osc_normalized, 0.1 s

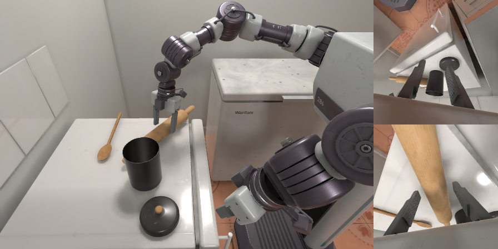R 654 -135 45, 10 14 -99, -79 61 0, 77. L 484 266 152, 25 -32 -91, 78 62 0, 46. Camera 586 499 563, -3 -78 -63, -100 3 1

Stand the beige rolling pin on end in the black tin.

[0.003, 0.008, -0.042, -0.003, -0.007, 0.001, -0.36, 0.000, 0.000, 0.000, 0.000, 0.000, 0.000, 0.12]
